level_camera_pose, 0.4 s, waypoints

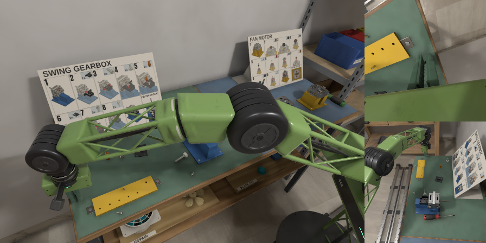R -270 661 341, 0 100 0, -94 0 -35, 8. Base. Camera 680, 5 67 74, 100 -8 0
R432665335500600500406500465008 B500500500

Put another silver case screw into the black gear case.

R465657355503600508409506460000
